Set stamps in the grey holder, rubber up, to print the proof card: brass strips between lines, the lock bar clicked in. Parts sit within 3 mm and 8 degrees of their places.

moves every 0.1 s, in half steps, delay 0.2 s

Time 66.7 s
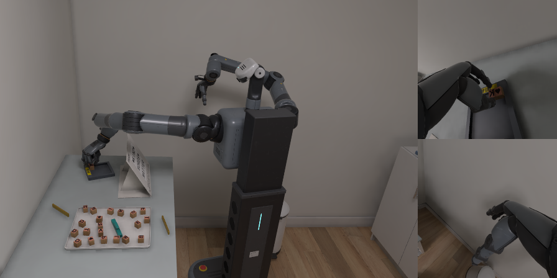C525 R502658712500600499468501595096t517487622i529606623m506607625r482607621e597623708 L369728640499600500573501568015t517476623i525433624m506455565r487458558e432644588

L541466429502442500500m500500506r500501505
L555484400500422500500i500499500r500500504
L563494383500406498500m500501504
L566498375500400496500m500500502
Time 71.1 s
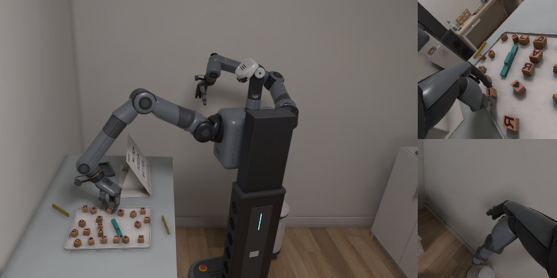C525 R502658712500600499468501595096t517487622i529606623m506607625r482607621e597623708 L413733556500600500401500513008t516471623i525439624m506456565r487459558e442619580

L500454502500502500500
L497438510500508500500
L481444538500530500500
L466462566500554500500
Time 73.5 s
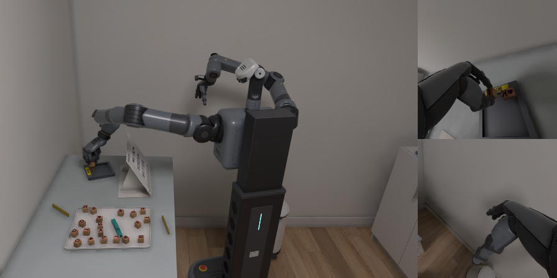C525 R502658712500600499468501595096t517487622i529606623m506607625r482607621e597623708 L371725635500600500573500569008t516471623i525439624m506455564r486457556e434638585

L500524498
L500526500
L500526502
L500518502
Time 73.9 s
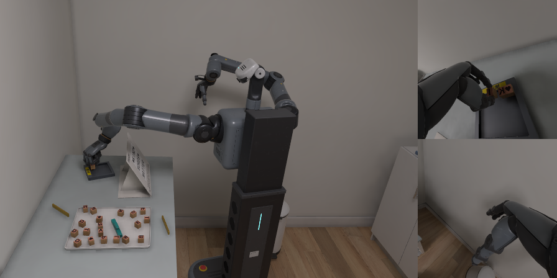C525 R502658712500600499468501595096t517487622i529606623m506607625r482607621e597623708 L371730635499600501574500568008t517471623i525439624m506455564r486457556e433641585

L498510502
L498504504
L497502506
L498502504
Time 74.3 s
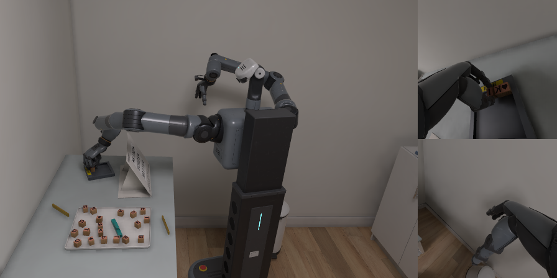C525 R502658712500600499468501595096t517487622i529606623m506607625r482607621e597623708 L371733635499600501574500568008t517471623i525439624m506455564r486457556e433644585

L498502502
hold
hold
hold
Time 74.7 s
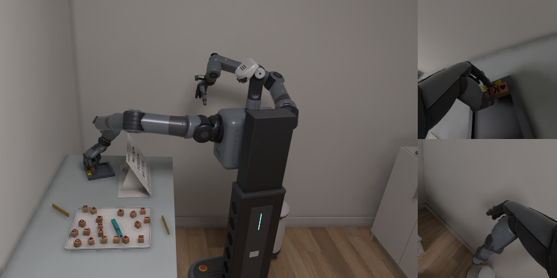C525 R502658712500600499468501595096t517487622i529606623m506607625r482607621e597623708 L371733636499600501574500568008t516471623i525439624m506455564r486457556e433645586

L500500500t501495499i499505499
Lt501500500i500500501
Lt500501500i500499500
L500500500t500502500i500498500
Lt500502500i500498499
Lt500503500i500497500
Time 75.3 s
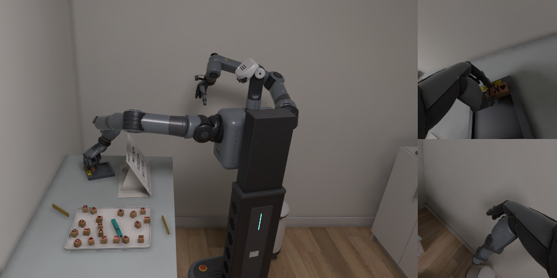C525 R502658712500600499468501595096t517487622i529606623m506607625r482607621e597623708 L371733636499600501574500568010t516473623i525438625m506455564r486457556e433644586

L500494500i500496500
L500486500
L500468498i500497500m500501504r500501503
L505452495500496500500i500498500m500501507r500501505
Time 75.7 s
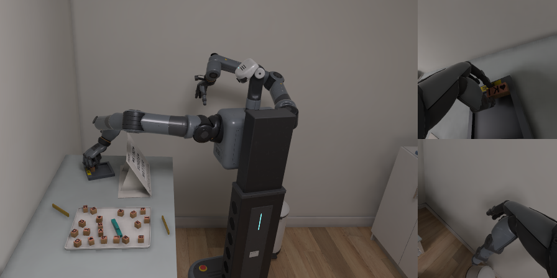C525 R502658712500600499468501595096t517487622i529606623m506607625r482607621e597623708 L370732636499600501574500568015t516476623i525434624m506455564r486457556e433643586

L517446478500482500500t501501500i500498500m500502507r500501505
L531454458500462498500m500500506r500501505
L547472427500438498500m500500504r500501505
L562488405500420498500m500500503r500501504
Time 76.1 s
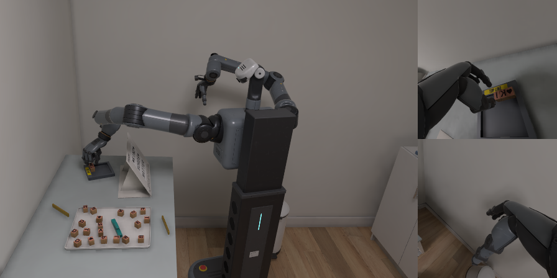C525 R502658712500600499468501595096t517487622i529606623m506607625r482607621e597623708 L373723633498600501567500574016t516476623i525432625m506457571r487458561e435633585

L572496392500410498500m500500502r500501503
L574498390500406498500
L576498389500404498500
L576498389500404496500
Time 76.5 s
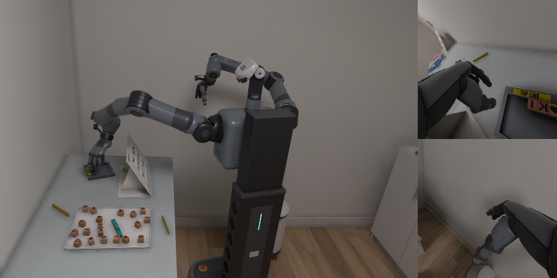C525 R502658712500600499468501595096t517487622i529606623m506607625r482607621e597623708 L386720613498600501515499599016t517477623i526431625m506456574r487460566e441619586

L576498389500404496500
L574498388500404498500
L574498388500404498500
L574500390500406498500
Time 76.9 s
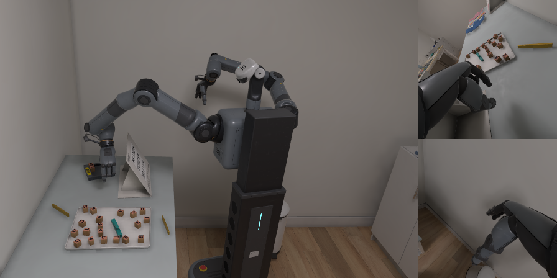C525 R502658712500600499468501595096t517487622i529606623m506607625r482607621e597623708 L402720590499600500447499585017t517477623i526431625m506456575r487460566e447610586

L572510394500410498500
L566518403500418498500
L549522428500438498500
L532520454500460500500
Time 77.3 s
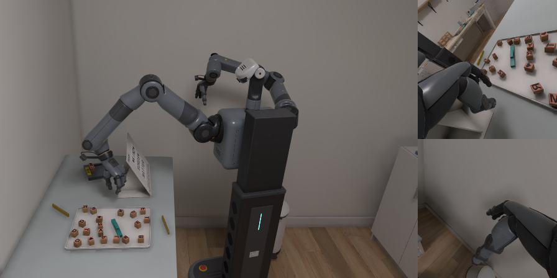C525 R502658712500600499468501595096t517487622i529606623m506607625r482607621e597623708 L417721567500600500405500533017t517477623i526431625m506456575r487460566e450607583

L515512478500480500500
L505502495
hold
hold
